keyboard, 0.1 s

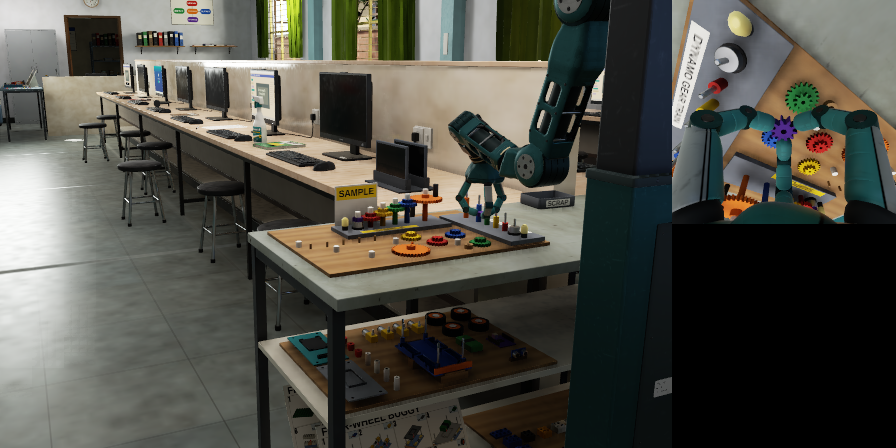R 371 398 1686, -1 100 0, -86 -1 -50, 24, tips 0 -20 135, 18 10 135, -17 10 135. Base. Camera 1241, 0 24 97, 100 0 0

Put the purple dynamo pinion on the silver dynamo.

> d22 r1 w5 e2 x15
